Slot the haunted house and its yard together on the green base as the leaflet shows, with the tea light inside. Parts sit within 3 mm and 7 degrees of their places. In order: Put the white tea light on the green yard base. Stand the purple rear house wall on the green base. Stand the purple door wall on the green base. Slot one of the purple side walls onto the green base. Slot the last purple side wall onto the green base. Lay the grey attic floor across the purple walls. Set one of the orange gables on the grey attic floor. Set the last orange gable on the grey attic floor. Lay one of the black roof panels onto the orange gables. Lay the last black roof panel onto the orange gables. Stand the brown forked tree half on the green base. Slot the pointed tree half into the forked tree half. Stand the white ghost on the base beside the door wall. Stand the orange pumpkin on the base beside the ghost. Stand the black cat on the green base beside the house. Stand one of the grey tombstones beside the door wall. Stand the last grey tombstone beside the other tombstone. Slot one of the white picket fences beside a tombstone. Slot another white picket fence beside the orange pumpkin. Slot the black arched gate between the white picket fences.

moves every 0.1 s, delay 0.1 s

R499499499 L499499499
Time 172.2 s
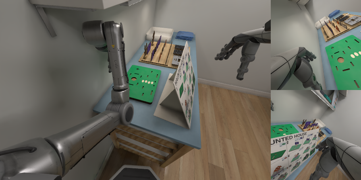C547 R584555331500600500506500600104t509490633i525612635m507613635r489613631e648541264 L466586382500600500494500400104t509510633i525388635m506387635r489387631e481603311 E503547

E491500
E468500
E436500
E402500
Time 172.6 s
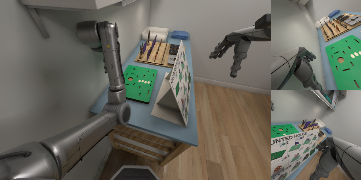C547 R577555337500600500499500600104t509490633i525612635m507613635r489613631e646541274 L456586379500600500501500400104t509510633i525388635m506387635r489387631e475603309 E499547

E375500
E360501
E358501
E369501
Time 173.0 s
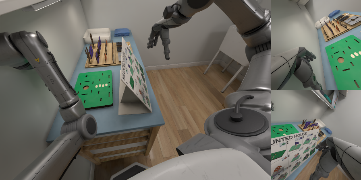C547 R513555362500600500449500586104t509490633i525612635m507613635r489613631e604541342 L387586339500600500551500414104t509510633i525388635m506387635r489387631e439603287 E469547

E392500
E426500
hold
hold
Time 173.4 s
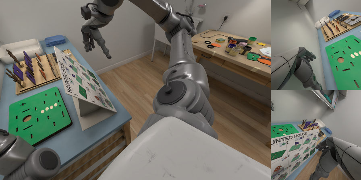C547 R455555355500600500417500556104t509490633i525612635m507613635r489613631e546541376 L351586280500600500583500444104t509510633i525388635m506387635r489387631e420603256 E444547

hold
hold
hold
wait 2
L501505503501500502500e501508494
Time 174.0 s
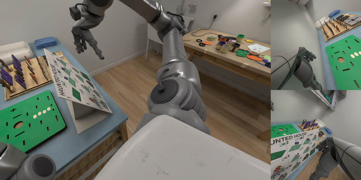C547 R450555353500600500415500553104t509490633i525612635m507613635r489613631e541541378 L350586275500600500585500447104t509510633i525388635m506387635r489387631e419603253 E442547

L501511508502500503500e502516489
L501514510503500503500e502518486
L501514510503500503500e502518485
L501514510502500503500e501517484
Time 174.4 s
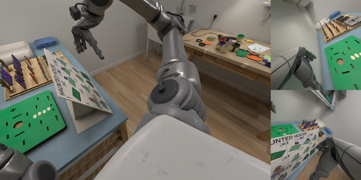C547 R450555353500600500415500553104t509490633i525612635m507613635r489613631e541541378 L350590279496600502585504447104t509510633i525388635m506387635r489387631e420608249 E442547

L503513510503500504500e502517484
L511507510504500506500e506519484
L521502509505500508500e510520484
L529499511507500509500e512522481
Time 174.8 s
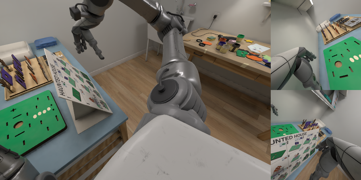C547 R450555353500600500415500553104t509490633i525612635m507613635r489613631e541541378 L353595284488599506584513448104t509510633i525388635m506387635r489387631e422616242 E442547

L533498512508500510500e511523477
L535499512507501511500e508523474
R500499498 L537500511507501510500e504521472
L539500510507500510500e501518471
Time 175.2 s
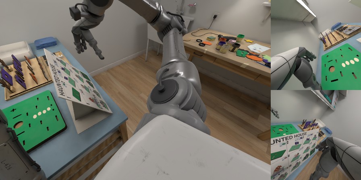C547 R450555353500600500415500553104t509490633i525612635m507613635r489613631e540540378 L366594290472595516580532450104t509510633i525388635m506387635r489387631e426626233 E442547

L541499508507500510500e498514472
L542499506507501509500e494510474
L541498504506501508500e491507478
L541499502506500508500e500507486
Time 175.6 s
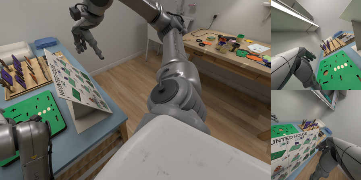C547 R450555353500600500415500553104t509490633i525612635m507613635r489613631e540541378 L383594294459587525574549454104t509510633i525388635m506387635r489387631e425632221 E442547

L542498501506500508500e511508493
L542498501505501508500
L541498501505501508500
L536498500504500507500e504502498
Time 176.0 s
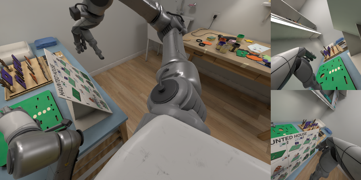C547 R450555354500600500415500553104t509490633i525612635m507613635r489613631e540541378 L401593296448579533567562458104t509510633i525388635m506387635r489387631e429636216 E442547

L528498500503500505500e491497500
L515499500502500503500e491496501
L505499499e496498502
hold
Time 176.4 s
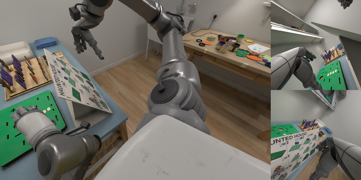C547 R450555354500600500415500553104t509490633i525612635m507613635r489613631e540541378 L411593296442573536562568461104t509510633i525388635m506387635r489387631e428636215 E442547

hold
hold
hold
L499499498
hold
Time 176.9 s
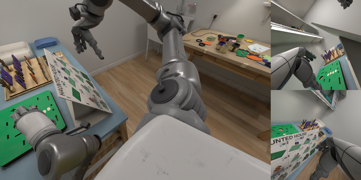C547 R450555353500600500415500553104t509490633i525612635m507613635r489613631e540541378 L411592296443574536562568461104t509510633i525388635m506387635r489387631e428636216 E442547

L500499498
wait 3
R500497498 L500497499
R500492498e500494500 L500492499e500493501
R500487499e501488500 L501487498e500487500
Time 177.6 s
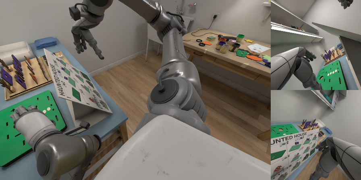C547 R450554353500600500415500553104t509490633i525612635m507613635r489613631e540540378 L410592296443574536562568461104t509510633i525388635m506387635r489387631e428636216 E442547

R501482498e501483500 L501483498e500482499
R501479498e500482500 L500479498e500480501
R500474498e498479500 L500475499e500478504
R500474499e498479500 L500474499e500478505
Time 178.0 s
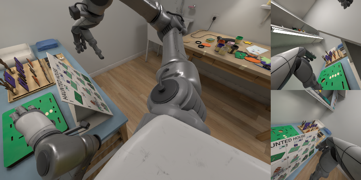C547 R450554353500600500415500553104t509490633i525612635m507613635r489613631e540540378 L410592296443574536562568461104t509510633i525388635m506387635r489387631e428636216 E442547

R500477499e499480500 L500477498e500479503
R501480498e500482500 L500481498e500481500
R501480498e500483500 L501481498e500481500
R500480498e500483500 L501480499e500480500
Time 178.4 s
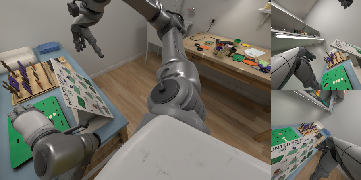C547 R450553353500600500415500553104t509490633i525612635m507613635r489613631e540540378 L410590296443574536562567461104t509510633i525388635m506387635r489387631e428635217 E442547

R500479499e500481500 L500479499e500479500
R500479498e500481500 L500480499e500479499
R500478498e500480500 L500479498e500479500
R500479498e500481500 L501479498e499479501
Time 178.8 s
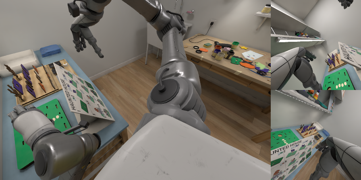C547 R450553353500600500415500553104t509490633i525612635m507613635r489613631e539540378 L410591296443574536562567461104t509510633i525388635m506387635r489387631e428635217 E442547

R501480498e500482500 L501479498e499480501
R501480498e500482500 L500480499e500480500
R501478498e500480500 L500479499e500479500
R500479498e500480500 L500480498e500479500
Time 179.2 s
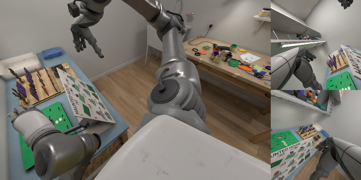C547 R450553353500600500415500553104t509490633i525612635m507613635r489613631e540540378 L410590296443574536562568461104t509510633i525388635m506387635r489387631e428635217 E442547

R500479498e500481500 L500479498e500479501
R500478499e500481500 L500478498e500479501
R500478499e500481500 L501478499e500479501
R501479498e500481500 L501480499e500479500
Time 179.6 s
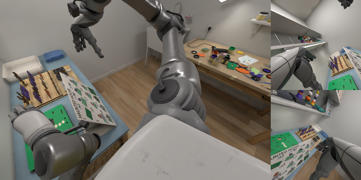C547 R450553353500600500415500553104t509490633i525612635m507613635r489613631e540540378 L410590296443574536562567461104t509510633i525388635m506387635r489387631e428635217 E442547

R501479498e500481500 L501479498e500479500
R500479498e500481500 L500479498e499479500
R500479498e500481500 L500479498e499479500
R500479498e500481500 L500480498e500479500
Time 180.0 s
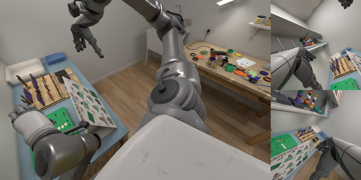C547 R450553353500600500415500553104t509490633i525612635m507613635r489613631e540540378 L411590296443574536562568461104t509510633i525388635m506387635r489387631e428635217 E442547

R501480498e501481500 L501480498e500480499
R501483498e502482500 L501483499e500481497
R501487498e502486500 L500488499e500484496
R500493498e500493500 L500493498e499491498
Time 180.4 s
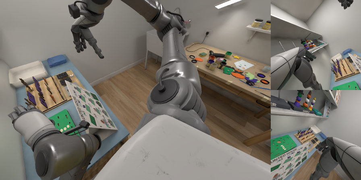C547 R450554353500600500415500553104t509490633i525612635m507613635r489613631e540540378 L411591296443574536562568461104t509510633i525388635m506387635r489387631e428636216 E442547

R500497498
hold
hold
hold
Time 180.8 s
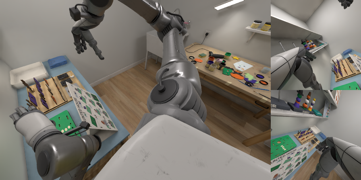C547 R450555353500600500415500553104t509490633i525612635m507613635r489613631e540541378 L410592296443574536562568461104t509510633i525388635m506387635r489387631e428636215 E442547

hold
Rm500499500
Ri498500500m499487501r500493501
Ri495500500m498454486r499465497
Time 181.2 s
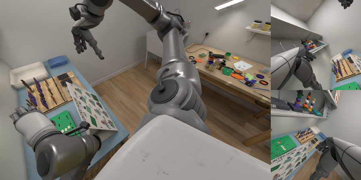C547 R450555353500600500415500553104t509490633i525612635m507612635r489613631e540540378 L410592296443574536562568461104t509510633i525388635m506387635r489387631e428636215 E442547

Ri493500499m499443464r500435471
Ri494500499m501454452r501443448
Rm501480464r503471447
Rr501494473
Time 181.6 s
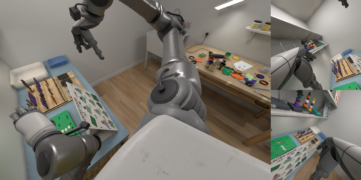C547 R450555353500600500415500553075t509490633i517612634m506550594r489545591e540540378 L410592296443574536562568461104t509510633i525388635m506387635r489387631e428636215 E442547

Rm501498493r500499492
Rm501500495r500500496
hold
R500500496499500501500
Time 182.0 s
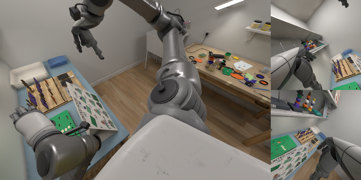C547 R450555353500600500415500553073t509490633i517612634m507547581r489543573e540540378 L410592296443574536562568461104t509510633i525388635m506387635r489387631e428636215 E442547

R498502493496501502500
R496505488492502503500e500505500
R494508483487504504500e503506500
R493510478482505505500e504507499
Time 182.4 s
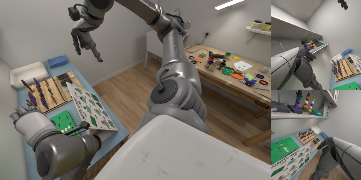C547 R449557350497600491416502555074t509490633i517612634m507547580r489543572e541542378 L410592296443574536562568461104t509510633i525388635m506387635r489387631e428636215 E442547

R492510473477507506500e505510499
R491509469472509506500e507515500
R490508466466512506500e508517499
R490505465461515505500e511518498
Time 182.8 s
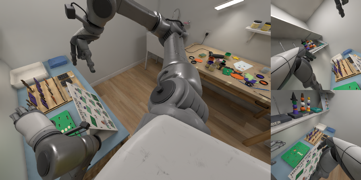C547 R444561337486589457422517561074t509490633i517612634m507547580r489543572e543546378 L410592296443574536562568461104t509510633i525388635m506387635r489387631e428636215 E442547

R490500465456518503500e512516498
R490495467451521500500e512519497
R489489473446524498500e515520496 Le500499501
R488486482441527494500e518522495
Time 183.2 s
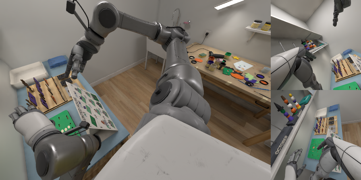C547 R439558322466546418439556557074t509490633i517612634m507547580r489543572e547551377 L410591296443574536562568461104t509510633i525388635m506387635r489387631e428635216 E442547

R488484493437529491500e520520493 Le500498499
R488486506433531487500e520521491
R488490521431532485500e523520490
R489499534429532483500
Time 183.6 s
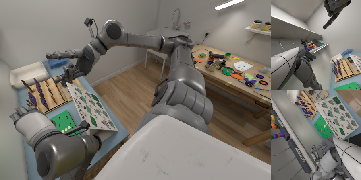C547 R432551322431477432467594502074t509490633i517612634m507547580r489543572e555560374 L410593296443574536562568461104t509510633i525388635m506387635r489387631e428636215 E442547

R491510545427533481500
R495522554425534480500
R502536558425535481500
R511549558426536483500
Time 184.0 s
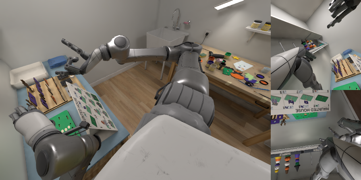C547 R427556346406469510472559424074t509490633i517612634m507547580r489543572e565565369 L410592296443574536562567461104t509510633i525388635m506387635r489387631e428636215 E442547

R520560555428537484500
R529568551432538486500e523509484
R537573543435539488500e523505484
R544574534440541490500
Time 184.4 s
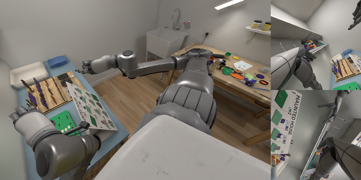C547 R438585372427532561433483428074t509490633i517612634m507547580r489543572e575570363 L410592296443574536562568461104t509510633i525388635m506387635r489387631e428636215 E442547

R549573525446541490500e521502485
R553571517451541491500e519497487
R555564510458540492500e518497487
R555557504464539492500e515498488
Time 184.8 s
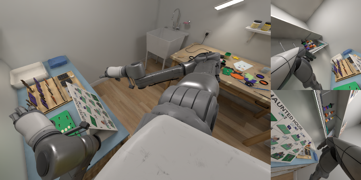C547 R460618381468584544407463502074t509490633i517612634m507547580r489543572e585571356 L410592296443574536562568461104t509510633i525388635m506387635r489387631e428636215 E442547

R552549499470536492500e511496491
R548542495476532492500e510494493
R543534493481528493500e510495493
R537526493485523494500e506495495
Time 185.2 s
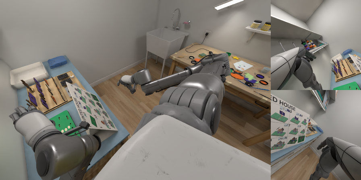C547 R482640380492599514420485558074t509490633i517612634m507547580r489543572e591570351 L410592296443574536562568461104t509510633i525388635m506387635r489387631e428636215 E442547

R529519494489518495500e506496496
R520512495493512496500e501497499
R511506496497506497500
R504501497499502498500
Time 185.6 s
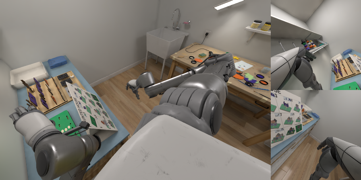C547 R493647377499600500435499576074t509490633i517612634m507547580r489543572e594569348 L410592296443574536562568461104t509510633i525388635m506387635r489387631e428636215 E442547

R501499498
hold
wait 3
R500498498
hold
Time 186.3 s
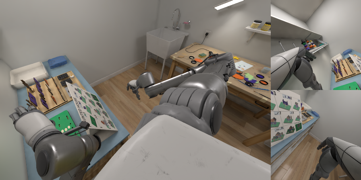C547 R494648377500600500436500577074t509490633i517612634m507547580r489543572e594568349 L410592296443574536562568461104t509510633i525388635m506387635r489387631e428636215 E442547

R501498498
hold
hold
hold
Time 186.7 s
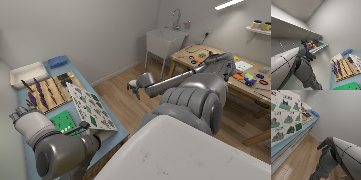C547 R494647377500600500436500577074t509490633i517612634m507547580r489543572e594568349 L410592296443574536562568461104t509510633i525388635m506387635r489387631e428636215 E442547

hold
B498497503
B495491510
B490484519
B486476528
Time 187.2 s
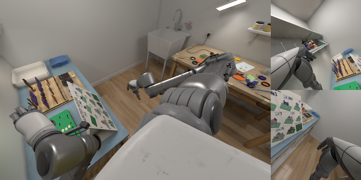C547 R495647377500600500436500577074t509490633i517612634m507547580r489543572e595568348 L411592296443574536563567461104t509510633i525388635m506387635r489387631e428636216 E442547

B481468537
B477460545
B474454552
B473449558
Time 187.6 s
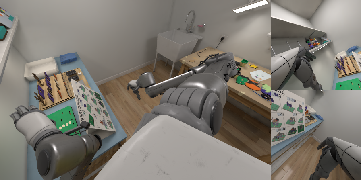C547 R495647377500600500436500577074t509490633i517612634m507547580r489543572e595568346 L411592296443574536562568461104t509510633i525388635m506387635r489387631e426636216 E442547

B470444564
B468441567
B467439569
B467438570
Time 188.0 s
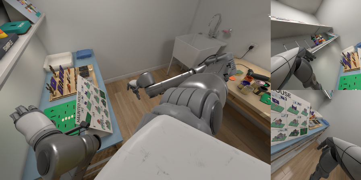C547 R494647377500600500436500577074t509490633i517612634m507547580r489543572e594568345 L410592296443574536562568461104t509510633i525388635m506387635r489387631e424636216 E442547

B467438570
B468440568
B469442566
B470445563
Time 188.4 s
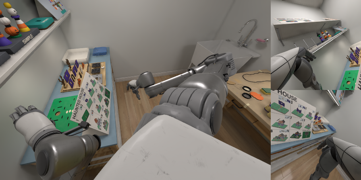C547 R494647377500600500436500577074t509490633i517612634m507547580r489543572e593568345 L410592296443574536562568461104t509510633i525388635m506387635r489387631e424636216 E442547

B472450557
B475456550
B479462543
B483469535
